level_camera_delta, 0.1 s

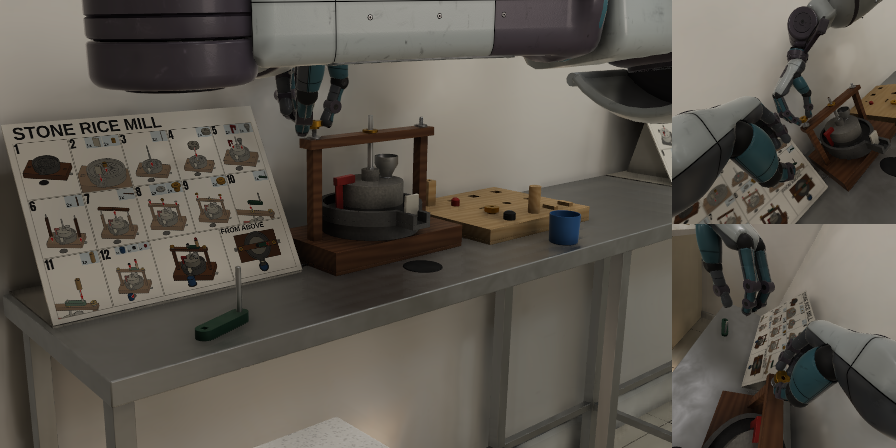R -36 165 1391, -2 100 -6, -92 -4 -39, 20, tips 22 37 153, 34 77 155, 9 77 154. L -55 140 1216, -3 90 43, 24 42 -87, 36, tips 21 -30 153, 33 -86 155, 9 -87 155. Base. Camera 419, 0 25 97, 100 0 0

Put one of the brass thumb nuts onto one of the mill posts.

R500504500500500500485t501513496i499493498m500496498 L500500500500500500501t500501500i500501499m500501500 B500500500
